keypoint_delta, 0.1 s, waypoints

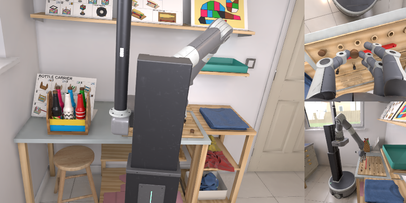R 203 703 1431, -13 99 3, -98 -14 17, 21, tips 0 -26 177, 30 33 178, 0 18 179, -30 33 178. Base. Camera 814, 3 38 92, 100 -9 0

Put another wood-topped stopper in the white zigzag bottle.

R431470491485498501514502503t500511497i500500500m500483493r500500500 B500500500
